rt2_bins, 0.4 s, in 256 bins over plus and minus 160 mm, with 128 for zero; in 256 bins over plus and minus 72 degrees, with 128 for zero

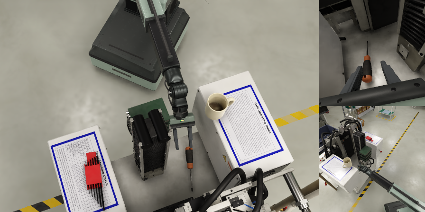R 770 599 771, 62 43 -66, 56 -83 -1, 50. Camera 1325 687 2514, -36 -14 -92, -42 91 2

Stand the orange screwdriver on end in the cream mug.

0 153 158 119 128 136 127 140
